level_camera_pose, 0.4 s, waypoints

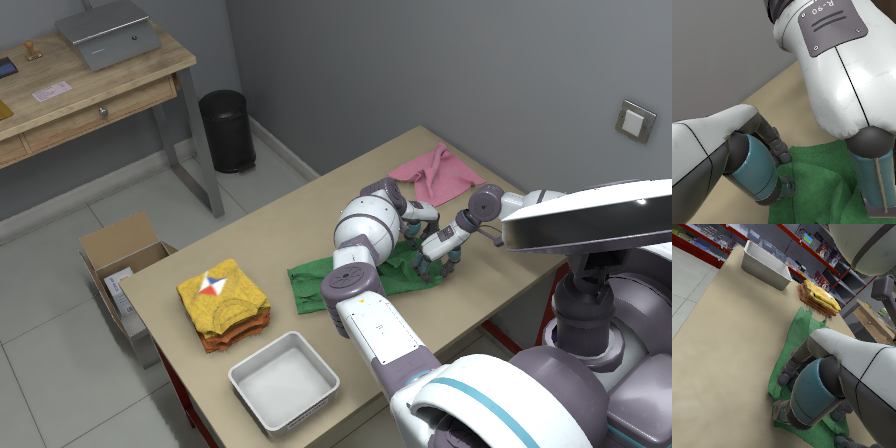R 200 1283 1095, -5 100 4, -97 -4 -22, 25, tips 22 35 153, 29 81 154, 6 80 154. L 173 1284 1216, 3 100 2, -85 3 -53, 20, tips 21 -36 153, 30 -75 155, 6 -77 154. Base. Camera 1307, -4 70 71, 100 5 0
R550821524495600504403496478025t500500500i500500500m500500500 L543821554503600502415503447020t500500500i500500500m500500500 B500500500

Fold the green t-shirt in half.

R549822523496600504403497478013t500506500i501494500m500493500 L542822553503600502415504447004t501492500i500510500m500508500
